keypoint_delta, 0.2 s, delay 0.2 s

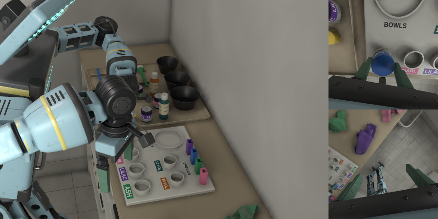R -77 753 807, 0 100 0, -37 0 -93, 110. L -96 1123 1433, 0 100 0, 9 0 -100, 54. Base. Camera 1194, 3 58 81, 100 -4 0

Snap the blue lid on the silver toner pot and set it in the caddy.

R500500500 L500501500501500489499500511 B500500500
